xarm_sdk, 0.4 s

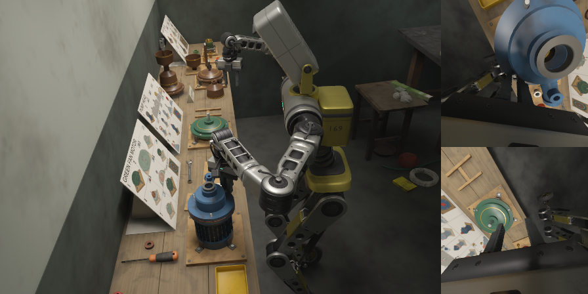R 329 -419 282, 0 0 -100, -98 19 0, 44. L 315 257 205, 0 0 -100, 88 -47 0, 12. Base. Camera 195 1229 1064, 11 -81 -57, -99 -8 -8
right.set_servo_cartesian([329.2, -419.2, 282.0, 179.9, 0.0, -100.9])
right.set_gripper_position(337)
left.set_servo_cartesian([314.9, 257.1, 205.1, -179.9, -0.1, 62.0])
left.set_gripper_position(93)
base.move(0.0, 0.0, 0.0)

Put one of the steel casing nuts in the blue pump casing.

right.set_servo_cartesian([329.2, -419.2, 281.9, 179.9, 0.0, -100.9])
left.set_servo_cartesian([314.9, 257.1, 201.1, -179.9, -0.1, 61.9])
left.set_gripper_position(0)
